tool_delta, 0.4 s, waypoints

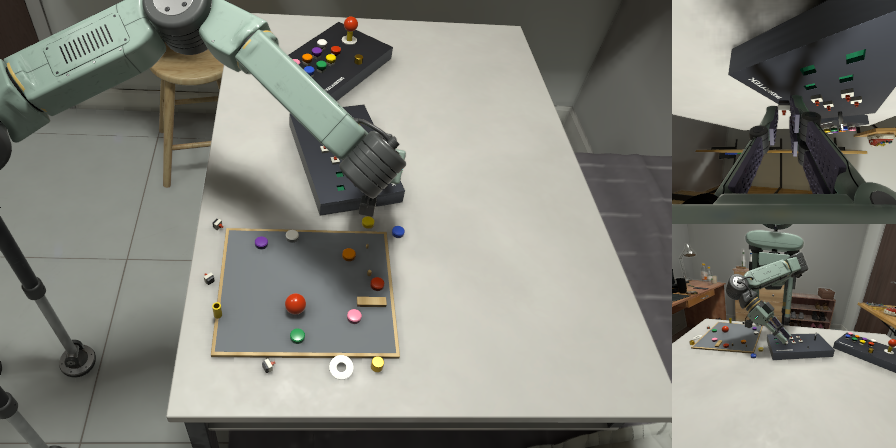R 127 714 762, 16 65 74, -98 -1 21, 13. Camera 789, 5 76 65, 100 -7 0

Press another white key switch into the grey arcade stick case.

R505495515502497501513
